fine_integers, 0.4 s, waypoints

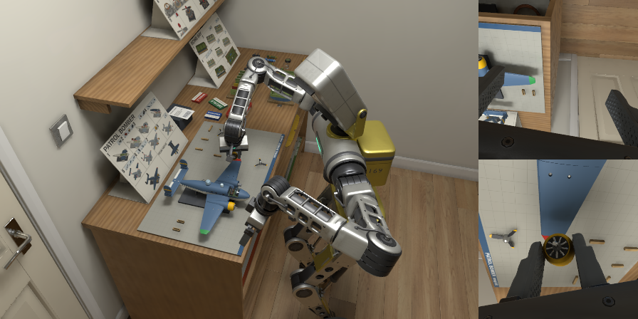R 404 -186 147, 2 -35 -94, 100 3 1, 31. L 359 281 271, 29 -17 -94, 50 86 0, 110. Base. Camera 400 1031 1228, -1 -74 -67, -100 4 -3
40416,-18649,14655,19967,20524,-3503,3130,35881,28146,27093,7320,27095,-1270,11000,0,0,0

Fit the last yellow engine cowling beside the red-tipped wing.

36952,-12726,12149,10107,23456,-3150,0,35881,28133,27112,7321,27088,-1276,11000,-2,0,-1
